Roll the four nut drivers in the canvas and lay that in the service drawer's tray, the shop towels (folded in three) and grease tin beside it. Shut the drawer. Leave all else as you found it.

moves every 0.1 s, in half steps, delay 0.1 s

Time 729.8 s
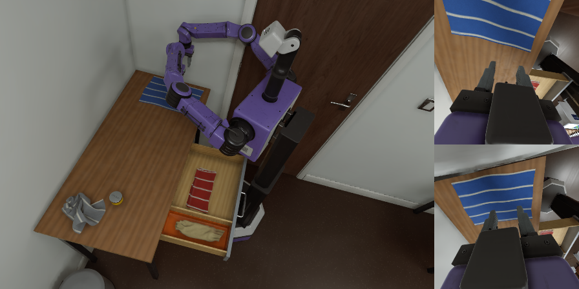C555 R487759569501600500597499478044e567684546 L477758525500600500597500478047e488695440

hold
hold
hold
hold
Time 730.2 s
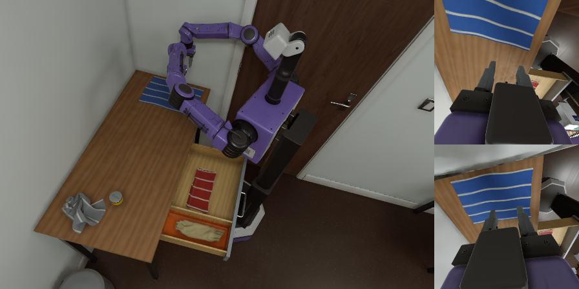C555 R488758568500600500597500477044e567685546 L478758524500600500597500478047e489695440

hold
hold
hold
hold
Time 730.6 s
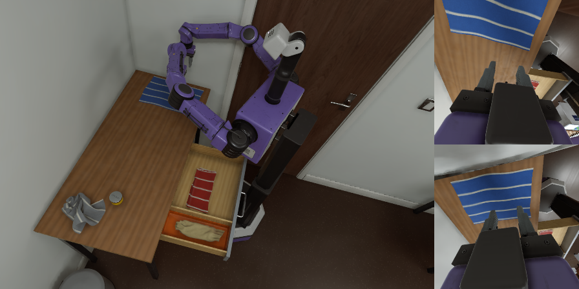C555 R488757568500600500597500477044e567685546 L478757523500600500597500478047e489695440

R501498506 L498498506
R504492508500502500500 L501492508500502500500
R509486512 L505486514
R509486515500502500500 L505486517500504500500
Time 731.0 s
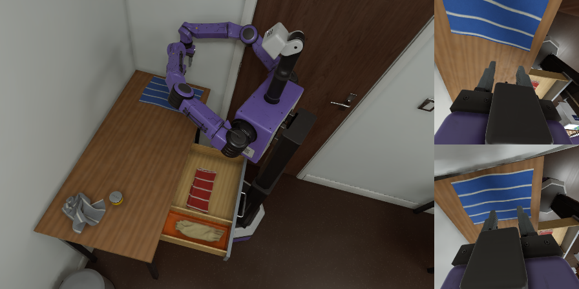C555 R488757569500600500597500477044e567685546 L478757524500600500597500478047e489695441

R508488516500502500500 L504488518
R505490514 L502490514
R503492510500502500500 L501494508500502500500
L500496503
